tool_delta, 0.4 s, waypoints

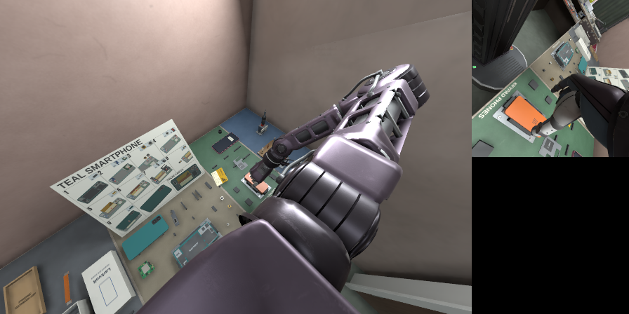R 96 596 282, 0 97 24, -72 17 -67, 51, tips 13 -3 105, 13 83 105, 5 36 62, -8 34 55, -18 33 50. Base. Camera 709, 0 84 55, 100 0 0

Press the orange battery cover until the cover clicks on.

R508509462510489500501t499500500i500500500m500500500r500500499l500500500 B500500500
